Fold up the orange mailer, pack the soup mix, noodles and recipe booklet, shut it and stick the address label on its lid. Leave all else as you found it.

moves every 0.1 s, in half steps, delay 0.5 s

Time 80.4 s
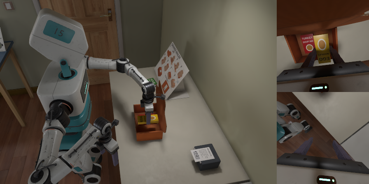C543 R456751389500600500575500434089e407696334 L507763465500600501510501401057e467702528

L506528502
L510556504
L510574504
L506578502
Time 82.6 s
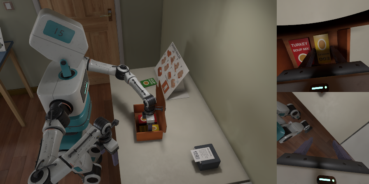C543 R456750389500600500575500434089e407696334 L510790466500600500510500400068e465714526

L472428555504494502500
L473452583506492500500
L477474601504494500500
L481488607504496500500
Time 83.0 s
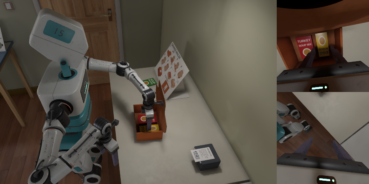C543 R456750389500600500575500434089e407696334 L508774466501600500510500401068e467708529

L486498611504494502500
L492502610504494502500
L500504610502496500500e461498587
L503506610502496500500
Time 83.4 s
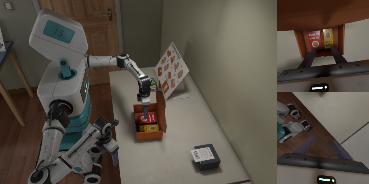C543 R456751389500600500575500434089e407696334 L502758477501600503515503401068e467700541

L507508610502496500500
L511510608502496500500
L515508608502496498500
L517506607502496498500
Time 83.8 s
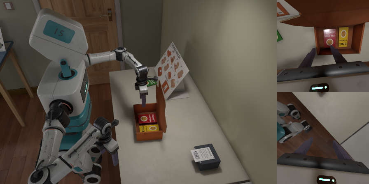C543 R456750389500600500575500434089e406696334 L499756501502600505518505402068e461700562

L519506607500496500500
L521506605500496500500e459494539
L523504605500494498500e467488531
L523500605500494498500e471494525
